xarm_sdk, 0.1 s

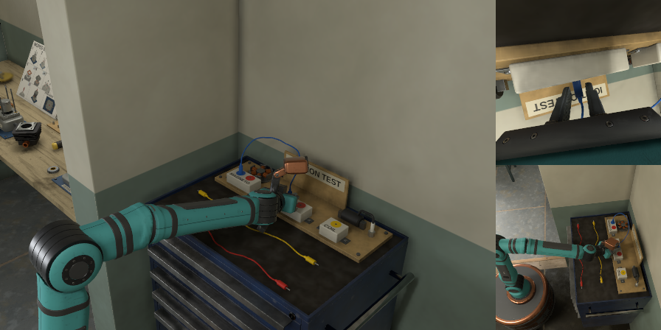R 887 -8 68, 89 28 -37, -30 95 0, 26. Camera -224 -867 991, 63 59 -50, 69 -73 1
arm.set_servo_cartesian([886.6, -7.8, 68.4, -179.6, 68.6, -161.8])
arm.set_gripper_position(198)

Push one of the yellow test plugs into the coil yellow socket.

arm.set_servo_cartesian([871.6, -12.6, 75.0, -179.1, 68.1, -160.9])
